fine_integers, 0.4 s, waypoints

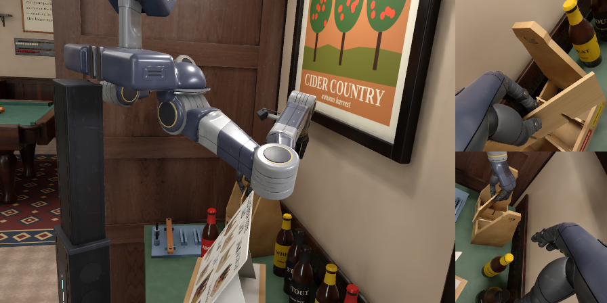R 436 -241 433, 0 0 -100, 69 72 0, 96, tips 15 -12 123, 21 106 124, 4 106 125, -13 107 122, -28 104 102. L 532 57 227, 1 -1 -100, -65 76 -1, 0, tips 15 -39 124, 23 -52 126, 6 -52 125, -10 -42 56, -22 -41 52. Base. Camera -406 -1053 788, 58 77 -27, 81 -59 6
43583,-24118,43342,-11690,-29120,-52,9600,1496,-1204,12306,2109,10565,12424,397,10633,12532,-1253,10668,12163,-2813,10437,10222,53234,5665,22659,-10896,29436,-219,0,1517,-3892,12360,2285,-5237,12553,619,-5198,12504,-977,-4216,5625,-2173,-4108,5165,0,0,0

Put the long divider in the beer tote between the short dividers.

43683,-24164,43284,-11688,-29114,-42,9600,1492,-1200,12307,2112,10562,12425,393,10631,12533,-1256,10666,12164,-2815,10434,10224,57141,4602,19134,-10737,29559,-862,34,2127,-7878,9861,1792,-3002,11355,406,-3115,11115,-989,-4199,5656,-2114,-4064,5210,-13,1,0
